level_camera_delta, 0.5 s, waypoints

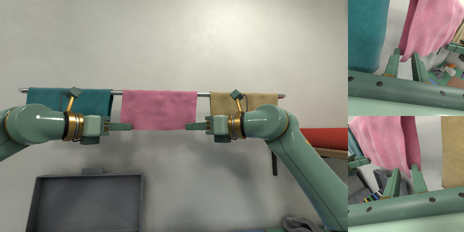R 58 -11 457, -77 1 64, 64 0 77, 23. L -152 -10 444, 64 0 77, 77 -1 -64, 24. Base. Head -6 -6. Camera 381, 0 -10 100, 100 0 0

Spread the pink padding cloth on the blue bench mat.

R500500500500500498477 L500500500500500500476 B500500500 E500500
